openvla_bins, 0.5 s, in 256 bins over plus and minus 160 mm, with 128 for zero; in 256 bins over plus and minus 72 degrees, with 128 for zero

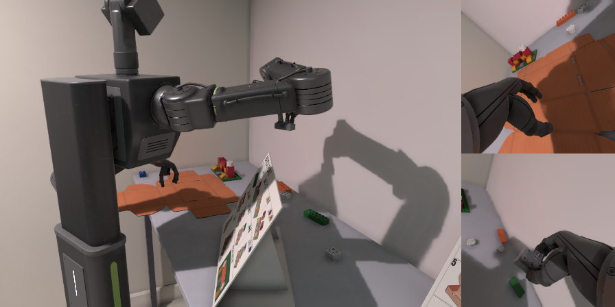R 187 -103 1205, 1 96 27, 65 -21 73, 27, tips 13 18 104, 20 58 105, 5 58 105, -9 36 47, -18 35 42. L -252 118 1436, 0 96 27, -64 21 -74, 49, tips 13 -8 104, 20 -70 106, 5 -70 105, -8 -34 55, -18 -33 50. Base. Camera 570, 0 -96 -27

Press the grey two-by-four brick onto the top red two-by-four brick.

128 128 128 128 128 128 37 128 128 128 128 128 128 128 128 128 128 128 128 128 128 128 128 128 128 128 128 128 155 128 128 128 128 128 128 128 128 128 128 128 128 128 128 128 152 240 155
